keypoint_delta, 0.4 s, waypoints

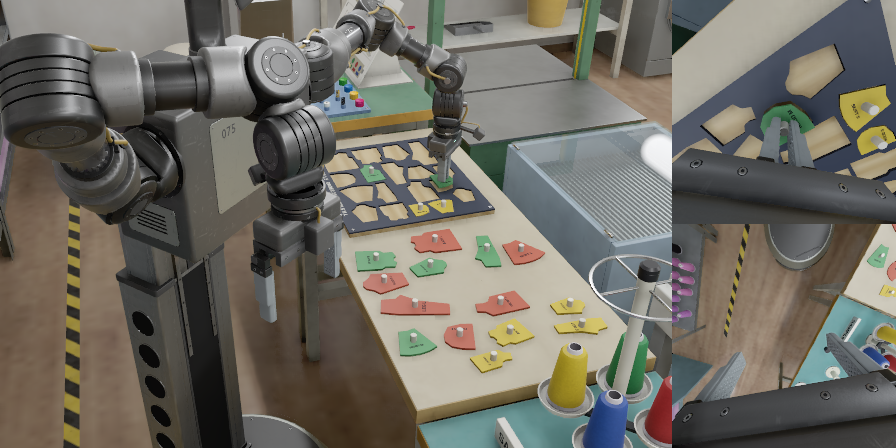R -54 599 790, 0 100 0, 65 0 76, 110. L 270 989 1791, 0 100 0, -49 0 -87, 11. Base. Camera 1033, -1 54 84, 100 1 0

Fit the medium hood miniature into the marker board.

R500500500 L500507500506501510495501490 B500500500
